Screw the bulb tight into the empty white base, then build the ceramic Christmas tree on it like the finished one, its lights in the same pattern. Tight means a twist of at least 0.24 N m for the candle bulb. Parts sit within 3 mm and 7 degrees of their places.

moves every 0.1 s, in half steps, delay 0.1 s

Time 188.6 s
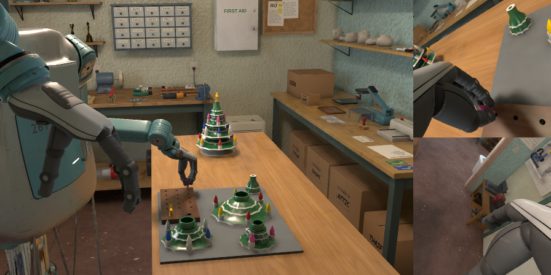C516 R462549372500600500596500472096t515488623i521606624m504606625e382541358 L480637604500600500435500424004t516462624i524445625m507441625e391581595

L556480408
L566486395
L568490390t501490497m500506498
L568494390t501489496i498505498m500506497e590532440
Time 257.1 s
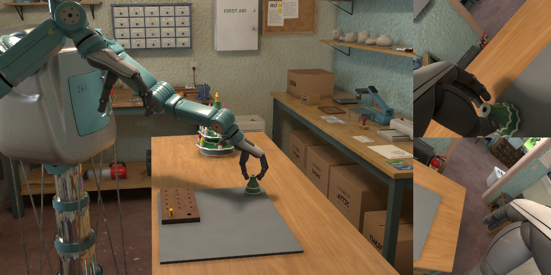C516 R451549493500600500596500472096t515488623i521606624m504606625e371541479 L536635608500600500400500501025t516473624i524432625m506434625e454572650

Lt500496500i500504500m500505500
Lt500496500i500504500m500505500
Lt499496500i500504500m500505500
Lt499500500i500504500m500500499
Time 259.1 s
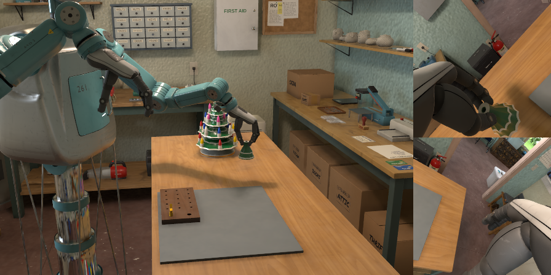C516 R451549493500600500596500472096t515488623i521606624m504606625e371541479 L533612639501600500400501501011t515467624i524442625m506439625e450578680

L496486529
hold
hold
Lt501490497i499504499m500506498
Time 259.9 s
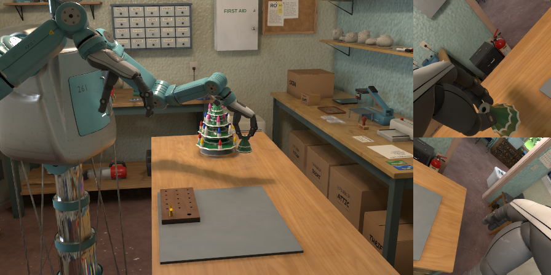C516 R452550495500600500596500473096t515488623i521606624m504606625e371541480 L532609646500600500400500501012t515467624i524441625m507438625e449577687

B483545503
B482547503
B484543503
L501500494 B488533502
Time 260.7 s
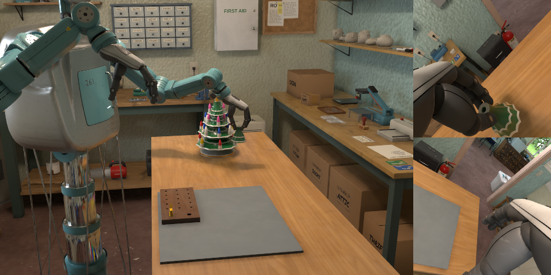C516 R450549526500600500596500474096t515488623i521606624m504606625e371541510 L529609678500600500400500499012t515467624i524441625m507439625e446577719

hold
hold
hold
hold
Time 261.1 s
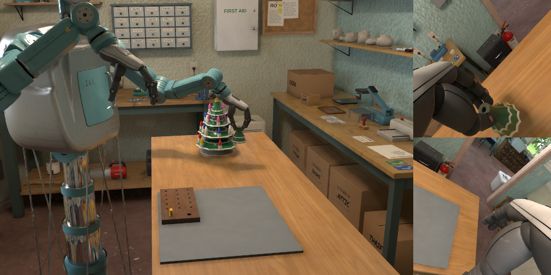C516 R450549525500600500596500474096t515488623i521606624m504606625e371541509 L529609677500600500400500499012t515467624i524441625m507439625e446577718

hold
hold
hold
L475496507500488500500
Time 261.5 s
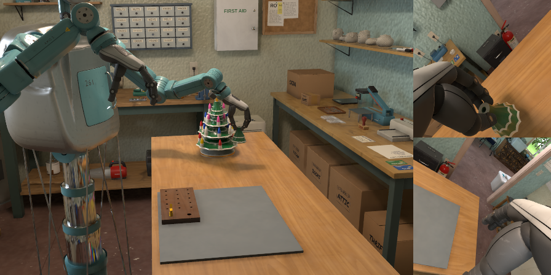C516 R450549525500600500596500474096t515488623i521606624m504606625e371541509 L529609677500600500400500499012t515467624i524441625m507439625e446577718

L447490516500476500500
L418484538500468500500
L399480561500464500500t501489496i499505498m499508496
L393478575499462502500t501487496i499506498
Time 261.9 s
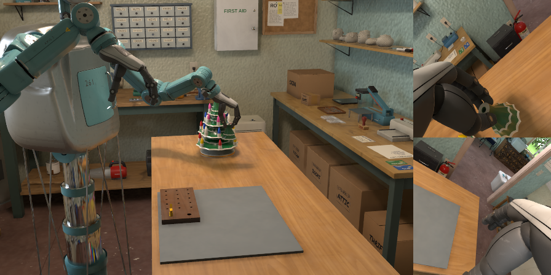C516 R450549525500600500596500474096t515488623i521606624m504606625e371541509 L516607683501600500402501482012t515467624i524442625m507439625e440581722

L394476582501464503500t501485496i499507498m499509496
L402474590501466503500t501485495
L411472599502466501500
L424470609502466501500e435484568
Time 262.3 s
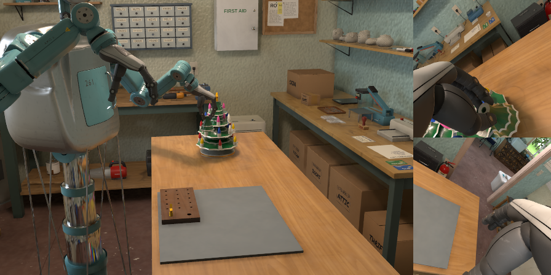C516 R450549525500600500596500474096t515488623i521606624m504606625e370541509 L495602700501600499410500457011t515467624i524442625m506439625e425584735

L437470619501466503500
L458468626501466503500
L476468629501466503500
L499470633502466501500
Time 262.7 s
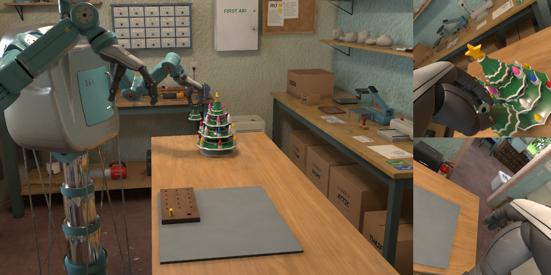C516 R450549525500600500596500474096t515488623i521606624m504606625e370541509 L483595725501600499423500436011t515467624i524442625m506439625e412580748

L518472633502466501500
L537474630502466501500e517470525
L550474625502468501500e536462522
L563478619502466501500e551458518
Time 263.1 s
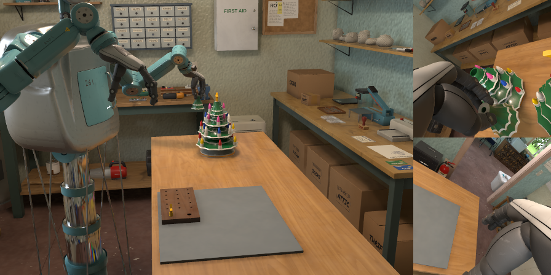C516 R450549525500600500596500474096t515488623i521606624m504606625e370541509 L488589753500600499441499420011t515467624i524442625m506439625e410575753

L572480615501466498500
L575484607501462498500
L572488595503462499500
L556498571503470499500
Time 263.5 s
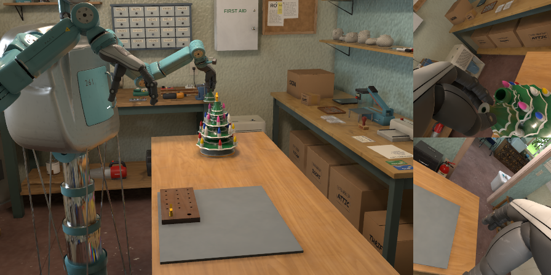C516 R450549525500600500596500474096t515488623i521606624m504606625e370541509 L502586776500600499464499407011t515467624i524442625m506439625e423566755

L537506545503482499500
L519506521
hold
Lt501488497i498505498m500508497
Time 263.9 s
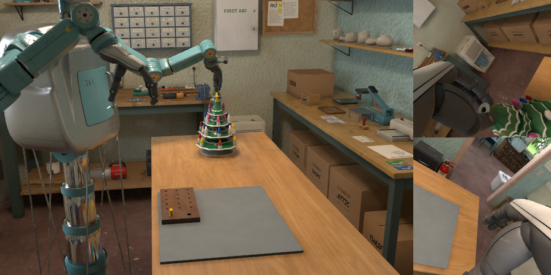C516 R450549525500600500596500474096t515488623i521606624m504606625e370541509 L509587784499600500474499403011t515467624i524442625m506439625e433560753

Lt500491497i498504498m500506497
hold
hold
L502502501500496500500t501489497
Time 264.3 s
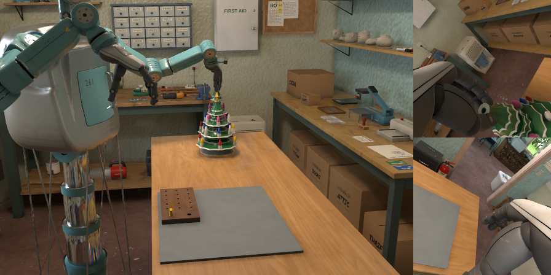C516 R450549525500600500596500474096t515488623i521606624m504606625e370541509 L509587784500600500474500403012t515468624i523442624m506440624e433561753

L504504500502490501500
L505506498502490501500
L503508497
L500510500
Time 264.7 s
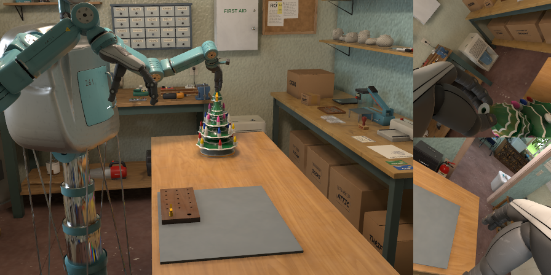C516 R450549525500600500596500474096t515488623i521606624m504606625e370541509 L510588784500600501479501402012t515468624i523442624m506439624e435561752

L497510501
L500510500
L501510498
L500510500
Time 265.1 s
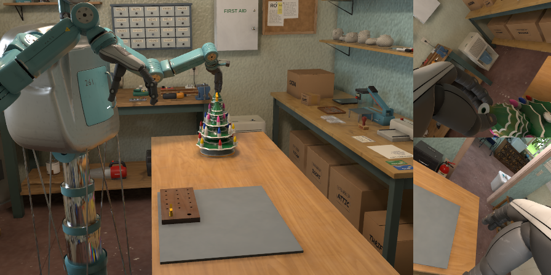C516 R450549525500600500596500474096t515488623i521606624m504606625e370541509 L510590784499600501479501402012t515468624i523442624m506439624e434561751

L500510500
L500510500
L500510500
L500508500
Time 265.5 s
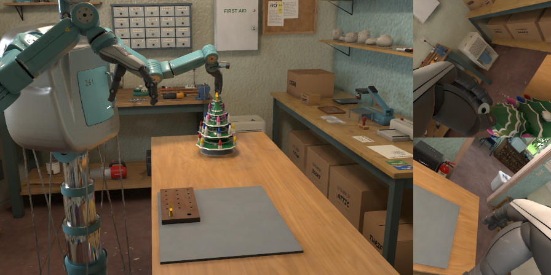C516 R450549525500600500596500474096t515488623i521606624m504606625e370541509 L510592784499600501480501402012t515468624i523442624m506439624e434562751

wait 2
Lt500492498i500503499m500504498
Lt500497500i500501500m500502500
Lt500501500i500499500m500499500
Lt500501500i500499500m500499500
Lt500502500i500498500m500498500
Lt500502500i500497500m500498500
Lt500506500i500493500m500494500
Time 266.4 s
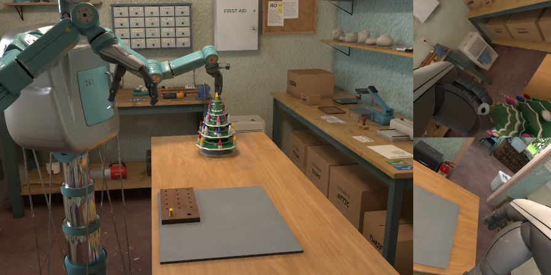C516 R450549525500600500596500474096t515488623i521606624m504606625e370541509 L510593784499600501479501402015t515469624i523440625m506437625e434563751

Lt500506500i500492500m500494500
Li500493501
hold
Lm500499501
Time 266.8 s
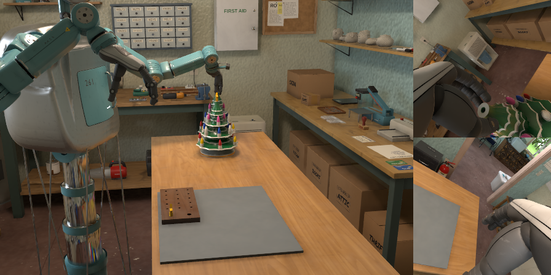C516 R450549525500600500596500474096t515488623i521606624m504606625e370541509 L510593784499600501479501402028t515475624i523432625m506431625e434563751

hold
L500496500
L500480500
L499464497500502500500t501497500i500504500m500503500
L491466485500510500500t501494500i500505500m500506500
